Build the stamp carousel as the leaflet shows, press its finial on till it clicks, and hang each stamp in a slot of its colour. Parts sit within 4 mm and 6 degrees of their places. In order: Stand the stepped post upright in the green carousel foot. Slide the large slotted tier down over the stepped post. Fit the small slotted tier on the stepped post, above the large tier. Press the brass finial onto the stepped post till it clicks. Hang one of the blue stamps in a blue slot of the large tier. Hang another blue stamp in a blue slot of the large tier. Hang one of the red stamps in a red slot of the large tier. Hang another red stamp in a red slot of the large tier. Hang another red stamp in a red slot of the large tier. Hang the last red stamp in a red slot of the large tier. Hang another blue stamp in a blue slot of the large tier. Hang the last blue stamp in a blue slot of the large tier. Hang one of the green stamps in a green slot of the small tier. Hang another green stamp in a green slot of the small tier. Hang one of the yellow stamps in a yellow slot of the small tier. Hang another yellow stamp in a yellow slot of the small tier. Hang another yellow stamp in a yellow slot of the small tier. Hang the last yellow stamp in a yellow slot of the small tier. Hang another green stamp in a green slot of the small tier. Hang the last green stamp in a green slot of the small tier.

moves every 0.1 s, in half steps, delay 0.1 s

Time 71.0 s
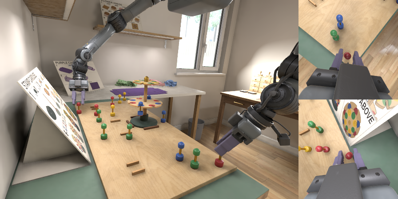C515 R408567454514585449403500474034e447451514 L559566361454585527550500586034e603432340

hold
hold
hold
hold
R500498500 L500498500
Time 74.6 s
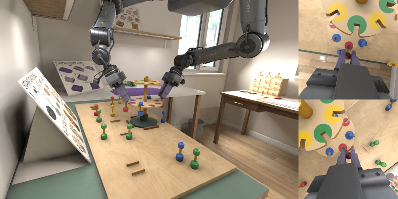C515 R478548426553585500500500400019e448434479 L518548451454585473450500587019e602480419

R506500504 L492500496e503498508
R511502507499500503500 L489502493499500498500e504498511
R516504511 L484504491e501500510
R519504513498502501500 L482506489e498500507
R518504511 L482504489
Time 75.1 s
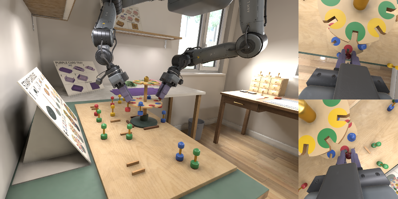C515 R481549428552585499500499400020e446434482 L514549449455585473450501587020e602480421

R516504509 L482504491
R513504508 L487504492
R511504507 L489504493
R508502504 L492502496
R503500501 L495500497
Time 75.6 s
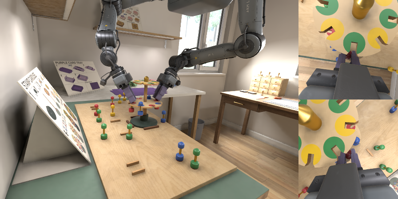C515 R485550430553585499500499400020e446435484 L511550447455585473450501587020e600481421

hold
hold
hold
hold
R500500500500500500511 L500500500500500500511
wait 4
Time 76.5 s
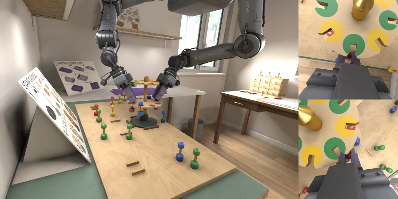C515 R485550430553585499500499400024e446435484 L510550447455585473450501587031e600481421

hold
R498498501 L503496501
R496494501 L506490504e509496509
R492486501 L511478509e516494516
R485478501 L515466514500502500500
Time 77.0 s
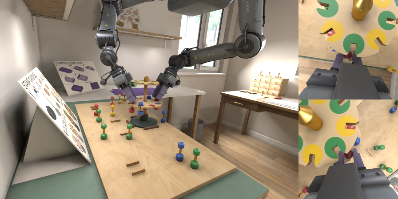C515 R484549431552585499500499400031e445434484 L511548447455585473450501587031e602480422

R480472504 L513458527500506500500
R478472511500502500500 L501454546500512500500
R477480527500506500500 L487456568500520500500
R477492544500510500500 L475458582500526500500
R477502558502514499500 L466460589500530500500e468500542
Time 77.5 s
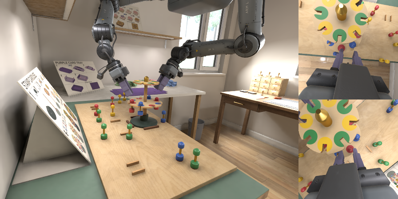C515 R478543435552585497496499400031e439430493 L511537460452585479461501592031e601479430

R480510568502516499500 L465460590500530500500e463500542
R480516572500516500500 L461464574500530500500e465500533
R478516575500516500500 L458472552502530499500e467504515
R480514572500518500500 L448482513500532500500
R479516570500518500500 L436494473500532500500
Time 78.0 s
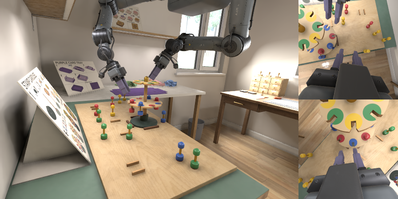C515 R472546454551585490481500402031e435430514 L500527479448585494489500599031e592480436

R480516572499516498500 L432502447500530500500
R477516571499516498500e506506580 L428504435503530501500
R478516573500516500500 L425506434503530501500
R480516574500516500500 L429506431500530500500
R478514575500518500500 L429504433500532500500
